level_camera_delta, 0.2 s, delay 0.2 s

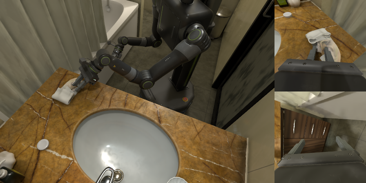R -170 957 931, -45 57 -69, -6 75 66, 110. L -279 699 519, -69 59 -42, -52 0 85, 28. Camera 1527, 3 81 58, 100 -4 0

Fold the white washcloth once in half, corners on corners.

R500500500500500500500 L500463510500492501490
